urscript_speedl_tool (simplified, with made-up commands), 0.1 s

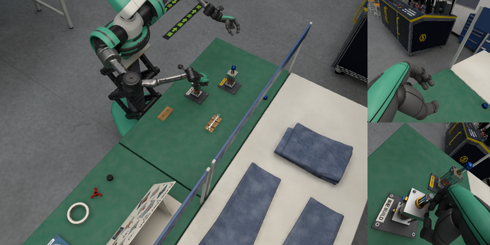R 118 1443 1213, -2 100 0, 71 1 71, 7, tips 17 31 106, 18 63 108, 6 44 73, -10 40 65, -21 38 58. L 351 1304 1549, 43 67 -61, -82 -1 -58, 30, tips 15 -24 124, 24 -69 125, 6 -70 125, -10 -40 66, -21 -40 59. Base. Camera 1574, 1 84 55, 100 -2 0

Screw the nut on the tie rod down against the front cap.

right: speedl(in_tool([-0.002, 0.001, 0.020, 0.02, -0.04, -0.93]), a=5)
right: rq_move(237)
right: set_thumb([0.000, 0.000, 0.000])
right: set_index([0.000, 0.000, 0.000])
right: set_middle([0.000, 0.000, 0.000])
right: set_ring([0.000, 0.000, 0.000])
right: set_little([0.000, 0.000, 0.000])
left: speedl(in_tool([0.000, 0.000, 0.000, 0.00, 0.00, 0.00]), a=5)
left: rq_move(174)
left: set_thumb([0.000, 0.000, 0.000])
left: set_index([0.000, 0.000, 0.000])
left: set_middle([0.000, 0.000, 0.000])
left: set_ring([0.000, 0.000, 0.000])
left: set_little([0.000, 0.000, 0.000])
set_base([0.000, 0.000, 0.00])
